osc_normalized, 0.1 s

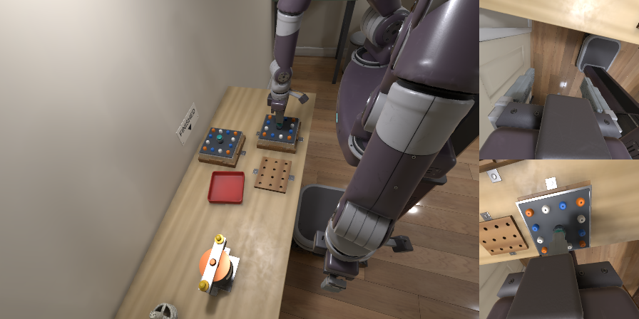R 343 -64 107, 1 0 -100, -3 -100 0, 0. L 137 471 245, 0 1 -100, 0 -100 -1, 94. Base. Camera 226 624 800, 26 -54 -80, -95 -27 -12

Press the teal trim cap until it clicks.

[0.002, 0.001, -0.025, 0.000, 0.000, 0.000, 1.00, 0.000, 0.000, 0.000, 0.000, 0.000, 0.000, -1.00, 0.000, 0.000, 0.000]
